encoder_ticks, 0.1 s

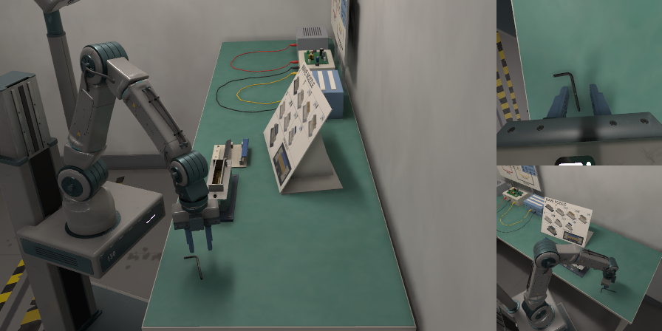R joints -9 17 -24 114 11 50 -144, 492 -84 49, 3 1 -100, 84 54 3, 34. Torso joints 362. Base. Camera 1125 -1031 909, -40 77 -49, 90 43 -5
1941,2245,1770,3342,2168,2612,412,34,362,0,0,2048

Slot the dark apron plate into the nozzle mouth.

1882,2173,1783,3382,2145,2618,508,34,362,0,0,2048
